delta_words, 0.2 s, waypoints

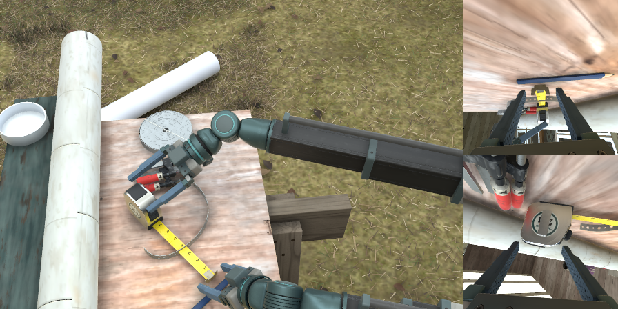R -202 983 707, -79 42 -44, 54 14 -83, 80. L -39 1042 525, -52 67 53, -70 1 -71, 56. Camera 1070, 0 77 64, 100 0 0

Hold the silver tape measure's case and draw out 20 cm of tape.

R up 26 open 1 L right 1 up 30 tipaway 0
